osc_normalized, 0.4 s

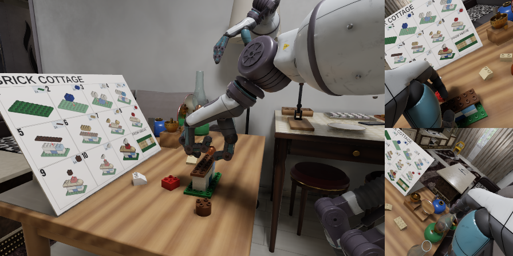R 579 -198 1095, 0 0 -100, 100 0 0, 119, tips 21 -14 152, 30 130 154, 6 130 155. L 678 281 828, -1 -9 -100, -98 20 -1, 16, tips 24 -33 133, 25 -84 135, 8 -55 90. Camera 673 792 1024, 8 -97 -23, -100 -8 1

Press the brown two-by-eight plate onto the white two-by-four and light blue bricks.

[0.000, 0.000, 0.000, 0.000, 0.000, 0.000, -1.00, 0.000, 0.000, 0.000, 0.000, 0.000, 0.000, 0.000, 0.000, 0.000, 0.000, -0.001, 0.000, 0.000, 0.000, 0.000, 0.86, 0.000, -0.026, 0.001, 0.007, 0.032, 0.000, 0.000, 0.004, 0.007]
